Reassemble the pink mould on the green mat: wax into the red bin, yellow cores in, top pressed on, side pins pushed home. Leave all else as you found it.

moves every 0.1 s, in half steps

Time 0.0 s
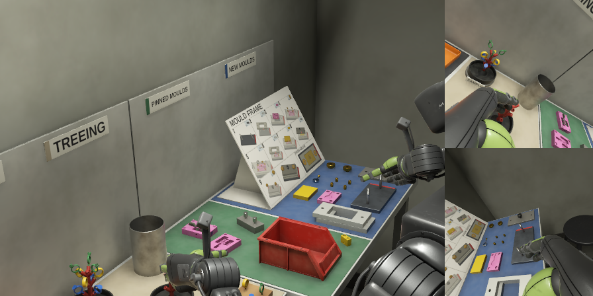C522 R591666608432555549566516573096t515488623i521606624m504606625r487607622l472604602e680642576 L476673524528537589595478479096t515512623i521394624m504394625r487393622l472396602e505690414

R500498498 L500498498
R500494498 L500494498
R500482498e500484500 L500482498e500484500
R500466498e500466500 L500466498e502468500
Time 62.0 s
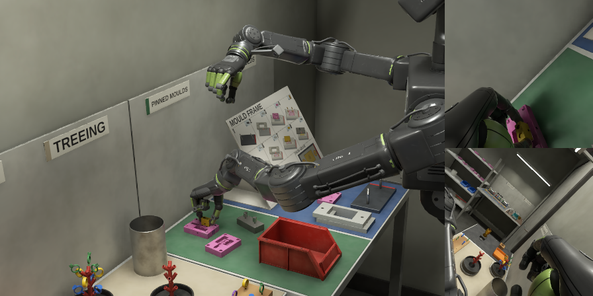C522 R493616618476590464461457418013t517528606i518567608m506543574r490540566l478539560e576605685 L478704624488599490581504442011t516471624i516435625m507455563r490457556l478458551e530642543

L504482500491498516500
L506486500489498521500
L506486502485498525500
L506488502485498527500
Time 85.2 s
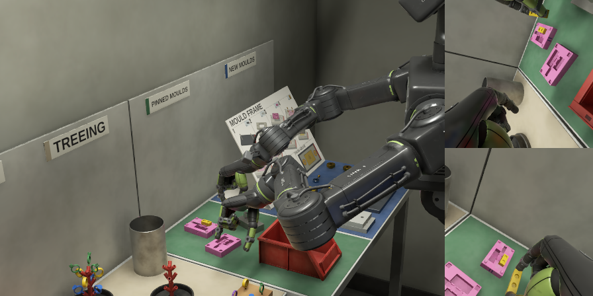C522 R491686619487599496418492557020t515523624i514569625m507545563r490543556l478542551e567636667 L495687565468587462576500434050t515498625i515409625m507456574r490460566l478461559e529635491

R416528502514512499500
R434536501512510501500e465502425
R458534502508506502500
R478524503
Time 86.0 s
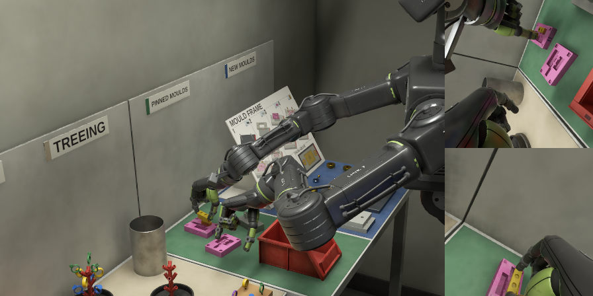C522 R475695620487599505422487562020t515523624i514569625m507545563r490543556l478542551e560637650 L495687565468587462575500434050t515498625i515409625m507456574r490460566l478461559e529635491

R502500500
R494506500500498502500
R488514501502498502500
R490518500502498502500
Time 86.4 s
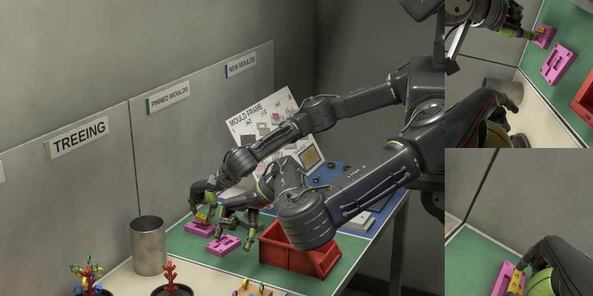C522 R473697620487599506422486561020t515523624i514569625m507545563r490543556l478542551e559637648 L495687565468587462575500434050t515498625i515409625m507456574r490460566l478461559e529635491

R496516500
R500512502
R502508500
R504504500
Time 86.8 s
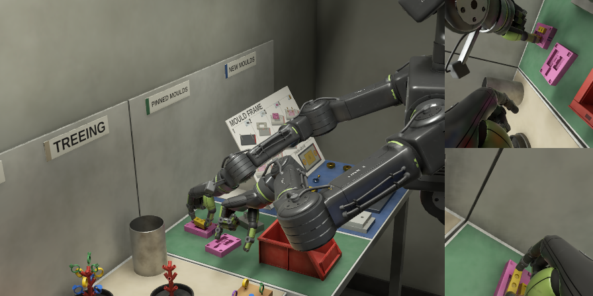C522 R472700619486599506421485560020t515523624i514569625m507545563r490543556l478542551e559639646 L495687565468587462576500434050t515498625i515409625m507456574r490460566l478461559e529635491

R504504502
R504500500
R506498500498500498500
R502500502492500490500
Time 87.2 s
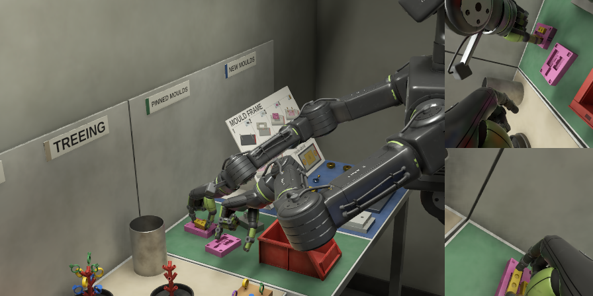C522 R473701619487599505421486560020t515523624i514569625m507545563r490543556l478542551e560639646 L495687565468587462575500434050t515498625i515409625m507456574r490460566l478461559e529635491

R496502506485500483500
R496500504487500485500
R498498502494500492500
R500498498496500498500
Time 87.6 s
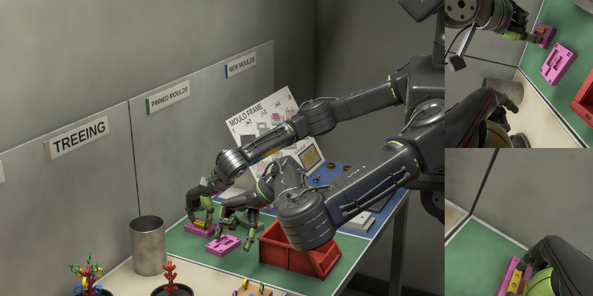C522 R472702619497600498421499561020t515523624i514569625m507545563r490543556l478542551e559638645 L495687565468587462576500434050t515498625i515409625m507456574r490460566l478461559e529635491

R502498498494500504500
R504498502485500513500
R508500508475500519500
R511502514471500523500e533518563
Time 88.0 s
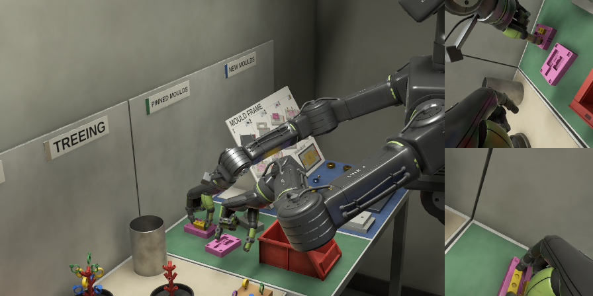C522 R472702619489599487421499561020t514523624i514569625m507545563r490543556l478542551e562641651 L495687565468587463575500434050t515498625i515409625m507456574r490460566l478461559e529635491

R511502512473500523500
R506502508481500515500
R504502504490500506500
R502502502
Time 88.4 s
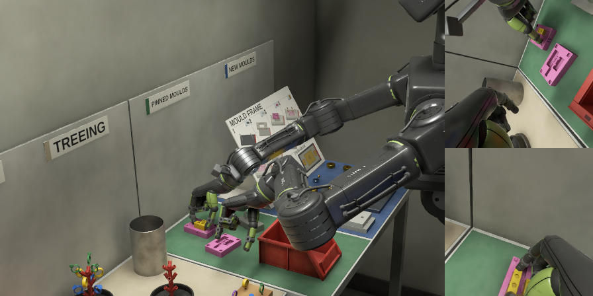C522 R473703620478594473421499561020t514523624i514569625m507545563r490543556l478542551e567643659 L495687565468587462575500434050t515498625i515409625m507456574r490460566l478461559e529635491

R502502500
R502502500
hold
R504498502
